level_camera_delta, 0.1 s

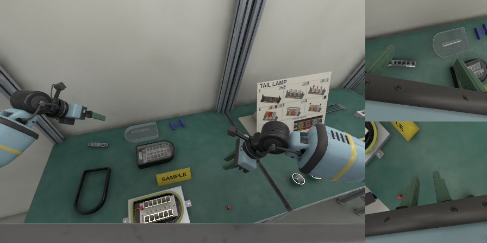R 165 524 292, -41 90 13, 31 0 95, 27. L -386 457 466, 27 81 52, 96 -17 -23, 110. Base. Head 0 46. Camera 650, 0 72 70, 100 0 0

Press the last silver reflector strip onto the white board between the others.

R545502527500511500500 L492558505485492511500 B500500500
